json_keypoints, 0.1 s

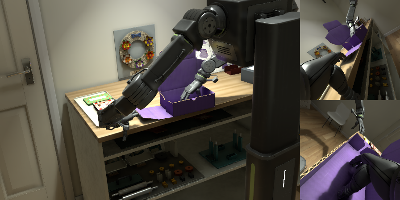R 420 -23 854, 1 2 -100, 15 99 2, 75, tips 11 -5 104, 18 83 105, 3 83 105, -10 83 102, -23 83 89. L 384 346 848, 18 -34 -92, -44 81 -39, 81, tips 13 31 89, 18 -110 89, 3 -111 91, -10 -111 87, -25 -103 72. Base. Camera -881 991 1597, 79 -47 -40, -53 -84 -7
{"right": {"points": [418.4, -24.9, 974.1, 412.7, -69.8, 853.3, 426.6, 24.2, 855.0], "thumb": [11.4, -4.8, 104.4], "index": [18.1, 82.9, 105.4], "middle": [3.1, 82.9, 105.4], "ring": [-10.5, 83.4, 101.9], "little": [-23.0, 82.6, 88.6]}, "left": {"points": [362.2, 387.1, 958.7, 362.3, 387.2, 828.6, 406.4, 305.5, 867.5], "thumb": [12.7, 31.0, 88.9], "index": [17.9, -109.9, 89.4], "middle": [3.1, -110.6, 90.7], "ring": [-10.4, -111.3, 87.5], "little": [-25.2, -103.5, 71.9]}, "base": [0.0, 0.0, 0.000]}

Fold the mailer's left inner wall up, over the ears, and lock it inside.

{"right": {"points": [418.6, -25.0, 967.6, 411.8, -70.7, 847.8, 424.9, 19.6, 847.4], "thumb": [12.4, -4.8, 104.4], "index": [17.3, 83.7, 105.4], "middle": [4.3, 76.1, 106.9], "ring": [-10.4, 82.7, 101.8], "little": [-23.1, 83.7, 87.9]}, "left": {"points": [353.8, 396.9, 924.9, 358.4, 389.6, 795.0, 404.5, 312.4, 840.0], "thumb": [13.2, 31.1, 89.3], "index": [17.5, -109.4, 89.7], "middle": [3.2, -110.2, 91.2], "little": [-25.7, -105.3, 69.2]}, "base": [0.0, 0.1, 0.000]}
